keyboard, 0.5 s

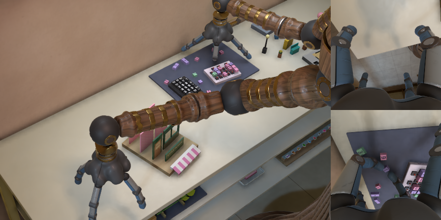R 267 1451 1761, 0 100 0, -16 0 -99, 21, tips 0 -20 163, 146 0 157, 0 21 163, -144 0 160. L -131 1312 922, 0 100 0, 39 0 92, 195, tips 0 110 179, 110 0 179, 0 -110 179, -110 0 179. Base. Camera 1469, 2 72 70, 100 -3 0

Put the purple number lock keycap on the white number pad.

R> a1 f1 x16 thumb 0 10 0 middle 0 -9 0 ring 2 0 1
